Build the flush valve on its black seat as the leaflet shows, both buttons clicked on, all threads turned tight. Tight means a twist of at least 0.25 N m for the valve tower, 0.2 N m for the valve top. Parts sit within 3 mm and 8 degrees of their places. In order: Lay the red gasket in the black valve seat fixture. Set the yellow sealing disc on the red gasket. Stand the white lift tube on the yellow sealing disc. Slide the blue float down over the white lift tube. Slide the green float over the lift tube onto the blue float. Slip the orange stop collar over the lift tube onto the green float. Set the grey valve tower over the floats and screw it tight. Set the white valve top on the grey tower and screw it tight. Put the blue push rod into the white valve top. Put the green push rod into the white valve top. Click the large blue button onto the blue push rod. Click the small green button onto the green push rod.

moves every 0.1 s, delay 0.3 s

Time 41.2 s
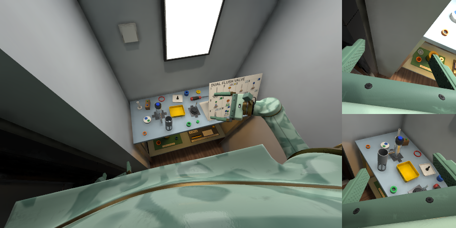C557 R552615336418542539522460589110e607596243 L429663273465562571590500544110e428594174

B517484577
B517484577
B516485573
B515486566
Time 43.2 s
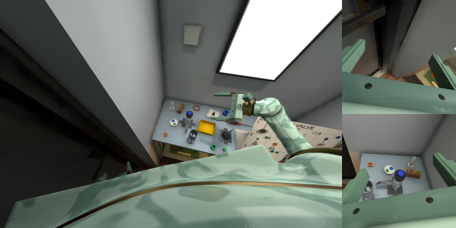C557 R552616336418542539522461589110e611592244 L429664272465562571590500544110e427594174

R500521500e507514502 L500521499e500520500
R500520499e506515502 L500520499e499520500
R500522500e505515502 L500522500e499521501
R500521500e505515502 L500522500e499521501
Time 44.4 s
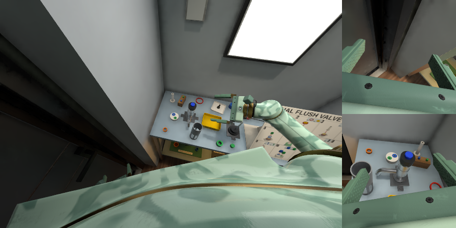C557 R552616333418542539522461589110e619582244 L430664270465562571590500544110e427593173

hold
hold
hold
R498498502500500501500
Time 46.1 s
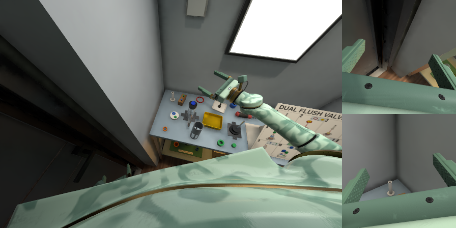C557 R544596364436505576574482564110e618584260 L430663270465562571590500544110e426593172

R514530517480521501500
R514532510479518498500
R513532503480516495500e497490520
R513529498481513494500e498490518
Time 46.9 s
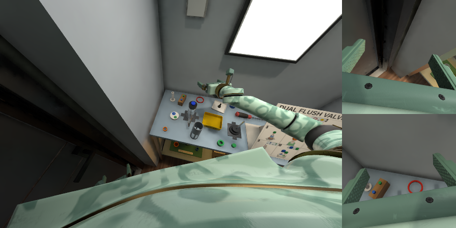C557 R555616377483546587599504516110e614580278 L430663270465562571590500544110e427593172

R502503498
hold
hold
R499511506499500500466
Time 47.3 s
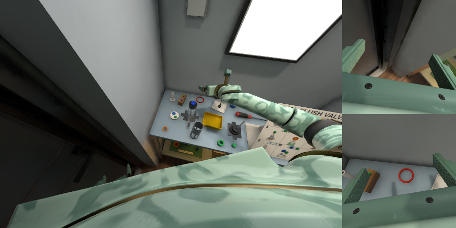C557 R557621375492557582600500510110e614578281 L430663270465562571590500544110e426593172

R498524512
R498535516
R498541516
R499545513
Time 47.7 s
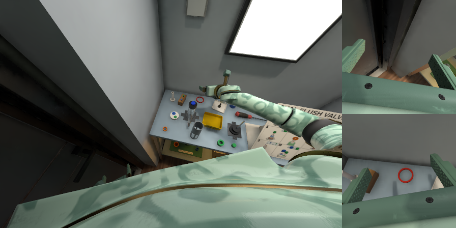C557 R557625378492558581600500510076e611580283 L430663270465562571590500544110e426593172

R499547509
R499547506500501500500
R499546506
R499538507
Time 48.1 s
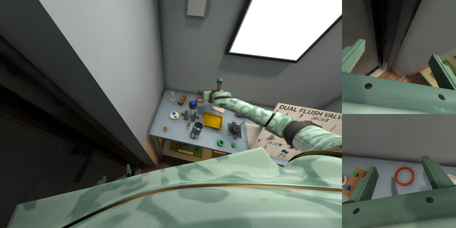C557 R557641383492558581599500510076e605585284 L430663270465562571590500544110e426593172

R499528509
R500515506
R500506502
hold
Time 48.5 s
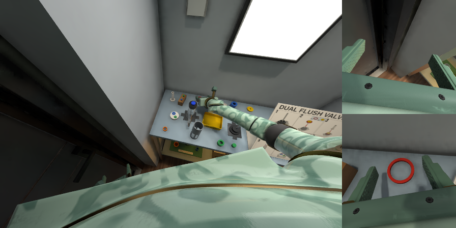C557 R556659387492558581600500509076e592594286 L430663270465562571590500544110e426593172

hold
R499504503
R497510505
R496512506501499499500
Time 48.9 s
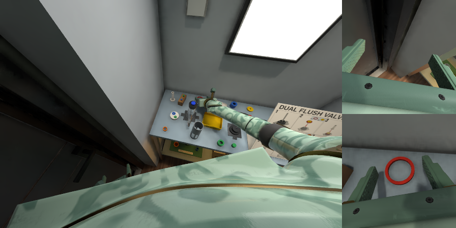C557 R556661387492558581600500509076e590594287 L430663270465562571590500544110e426593172

R498510505
R499505502500500500500
R500501500
hold
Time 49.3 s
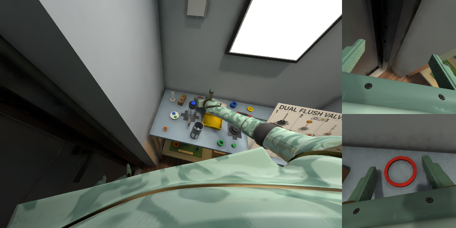C557 R555665389492557582599499510076e586595288 L430663269465562571590500544110e426593172

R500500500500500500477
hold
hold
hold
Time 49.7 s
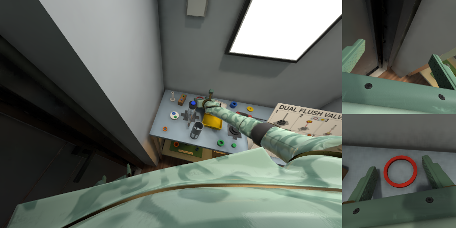C557 R555666390492557582600500510057e585596289 L430663270465562571590500544110e426593172

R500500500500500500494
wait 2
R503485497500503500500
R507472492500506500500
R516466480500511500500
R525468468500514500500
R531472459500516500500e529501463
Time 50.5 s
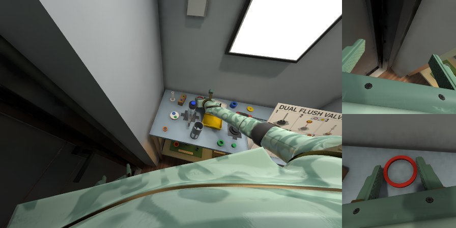C557 R556662389495557582600500507057e589595287 L430663269465562571590500544110e427593172

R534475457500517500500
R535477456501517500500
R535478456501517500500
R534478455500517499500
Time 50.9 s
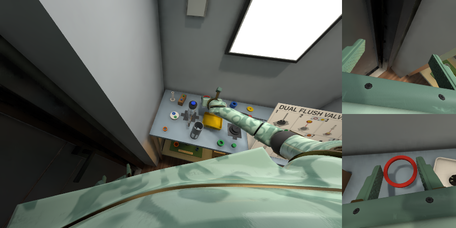C557 R566650375510558581599500487057e601594273 L430663270465562571590500544110e426593172

R534477455500518499500
R534477454500518500500
R534478454500518500500
R534478454500517499500
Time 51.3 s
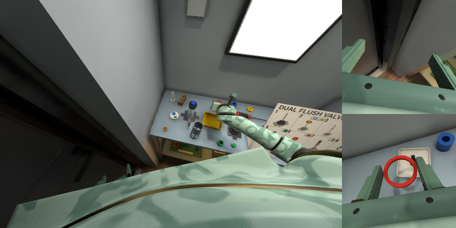C557 R578641359526558577595500467057e608593262 L430663270465562571590500544110e426593172

R534480455500517499500e504497461
R530487460500515499500e501498464
R525497466500513499500e498499471
R516513479500510499500e495502483
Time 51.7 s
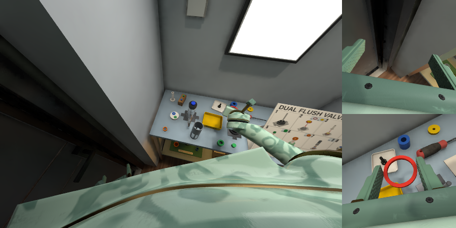C557 R593631338546558568583500444057e614590244 L430663270465562571590500544110e426593172

R508527490500506500500e492507494
R503535498500503500500e492508500
R501536499
R500534500
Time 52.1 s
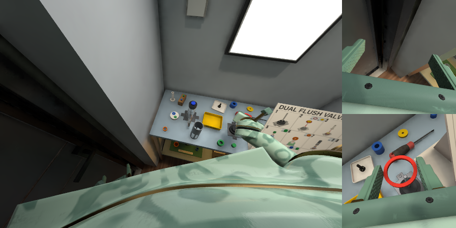C557 R601630327556557560573500432057e613589236 L430663270465562571590500544110e426593172

R500531499
R500519500
hold
hold
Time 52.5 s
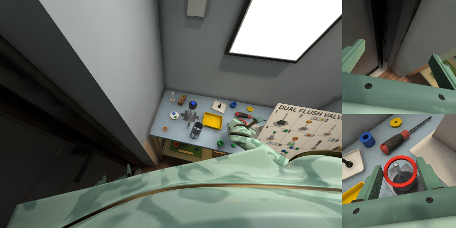C557 R602645326558557558571500430057e609593237 L430663270465562571590500544110e426593172

R500500499
R500501500
R499508500
R498515500
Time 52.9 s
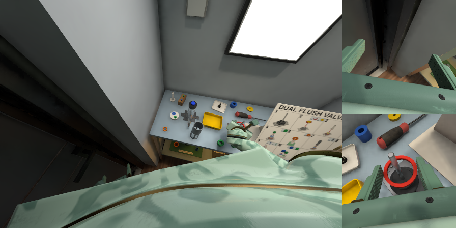C557 R602650326557557558571500430057e609594238 L430663270465562571590500544110e426593172

R498517499
R499515500
R499513500
R500511500
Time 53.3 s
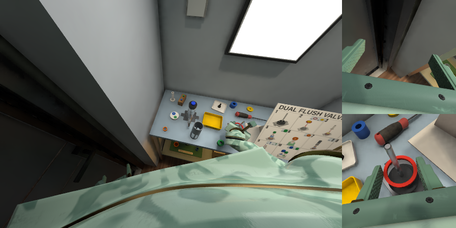C557 R601655326558557558571500430057e607595239 L430663270465562571590500544110e426593172

R500510500
R500510500499500500514
R500507499
hold
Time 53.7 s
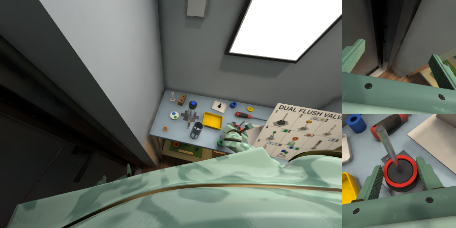C557 R601660326557557558572500430057e605597240 L430663270465562571590500544110e426593172

R500500500
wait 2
R493491492
R486480485500501501500
R484466483499503501500
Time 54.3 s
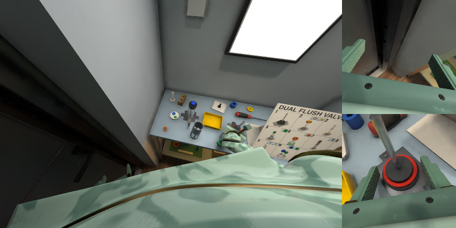C557 R601662326557558558571499430071e605597240 L430663270465562571590500544110e426593172

R487456488499505502489
R494454497499505502500
R503458509499505501500
R515467524498505501500
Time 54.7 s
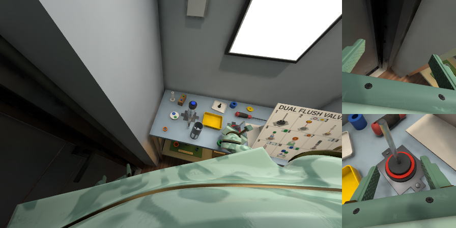C557 R596652321558559556570500428071e604597234 L430663270465562571590500544110e426593172

R525476537498506502500
R530486544499506502500
R532493546499506502500
R533498546499506502500
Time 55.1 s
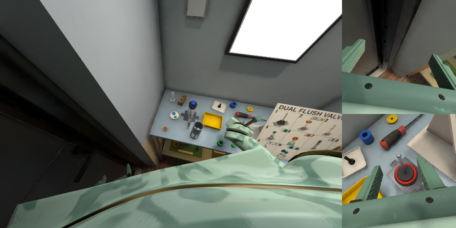C557 R599637327560562550564500423060e603599239 L430663270465562571590500544110e427593173

R534501546499506503500
R535506545499505503500
R536512542499505502500
R536521534499505502500
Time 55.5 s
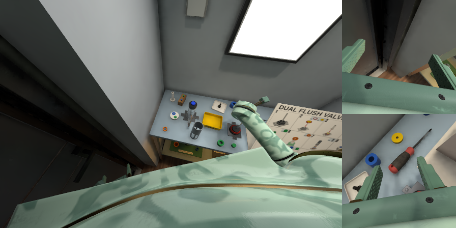C557 R613634345563565544557500418060e603598256 L430663270465562571590500544110e426593172

R536530526499505503500
R533540516499505503500
R530545509499505502500
R524542505499504502500
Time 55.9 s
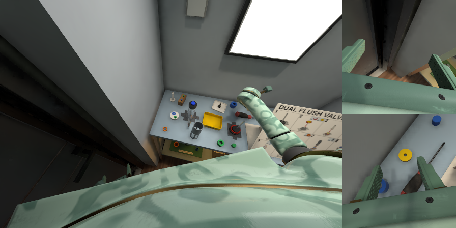C557 R628641361563568537551500414060e603594271 L430663270465562571590500544110e426593172

R518533504500503502500
R510519502
R503508500500500500500
hold
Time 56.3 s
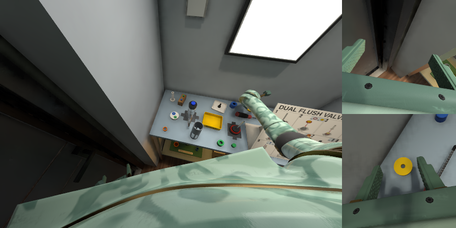C557 R640658365563571531544500410060e599592282 L430663270465562571590500544110e426593172

hold
R501506501499500500500
R503511503
R503512503499501500500
